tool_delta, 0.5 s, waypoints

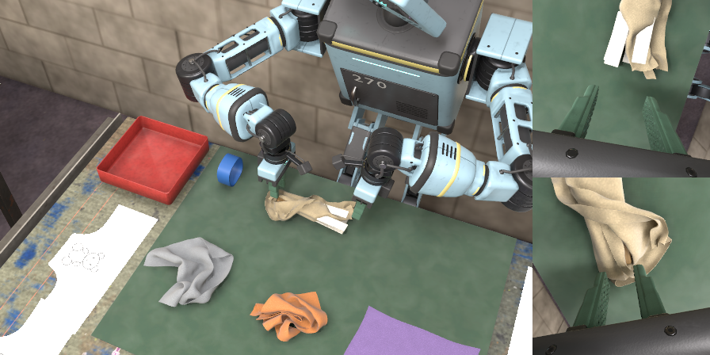R -13 1249 1051, 0 100 1, -45 1 -89, 28. L 182 1202 954, -15 99 8, 44 -1 90, 51. Base. Camera 2158, -3 75 66, 100 3 0

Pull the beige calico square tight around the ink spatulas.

R500500514500500500500 L500500500 B500500500
